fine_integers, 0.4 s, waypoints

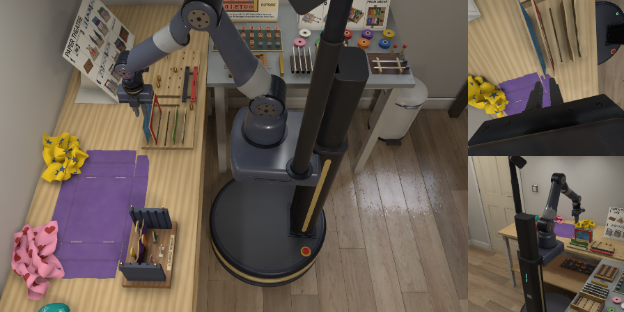R 498 -20 194, 0 1 -100, -100 -5 0, 16. Base. Camera 104 876 1293, 4 -56 -83, -100 -7 0
49847,-1965,19426,-22727,21517,97,1608,0,0,0

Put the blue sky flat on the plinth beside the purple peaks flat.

50939,-8741,16034,-22765,21549,-9,1608,6,-23,-1
